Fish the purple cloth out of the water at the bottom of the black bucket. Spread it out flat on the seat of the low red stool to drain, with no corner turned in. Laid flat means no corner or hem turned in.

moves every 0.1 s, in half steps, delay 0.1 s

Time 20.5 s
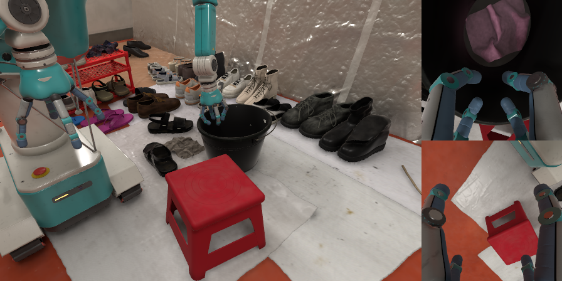C535 R426566360501600501575499566126t500427623i572500623m500572623r428500623e377523309 L501628470515599494595487528040t500527623i527500623m500473623r473500623e490510504

L514576503501518501500
L514588500500516500500
L513584496500514500500
L509570494500512500500
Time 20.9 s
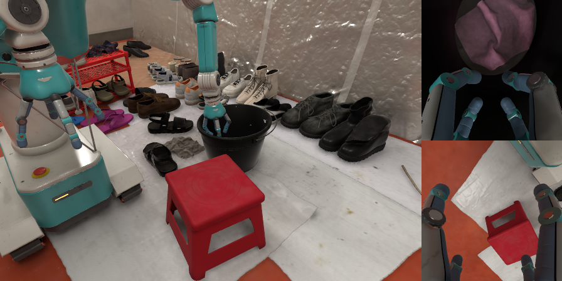C535 R426566360501600501575499566126t500427623i572500623m500572623r428500623e377523309 L503644470514599492598488513040t500527623i527500623m500473623r473500623e489523501

L507550496500508500500
L504528499500504500500
hold
hold
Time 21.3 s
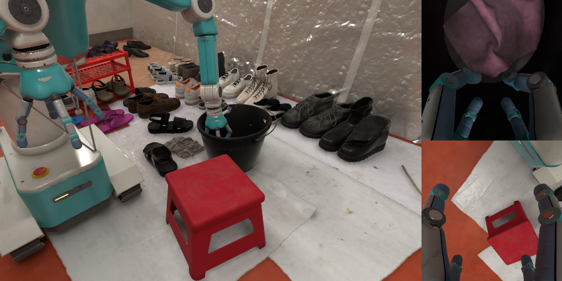C535 R426566360501600501575499566126t500427623i572500623m500572623r428500623e377523309 L505653469513599492599488508040t500527623i527500623m500473623r473500623e489533496

L501504501
L506520500
L507540499
L510562499
L513576499
